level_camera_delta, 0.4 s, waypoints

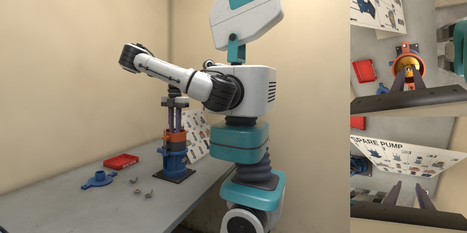R 198 167 1362, 0 100 0, 52 0 85, 50. L 0 240 1037, 0 100 0, 84 0 -54, 23. Base. Camera 457, 0 16 99, 100 -1 0

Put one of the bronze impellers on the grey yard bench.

R500500500500500500500 L494442490500500500478 B500500500
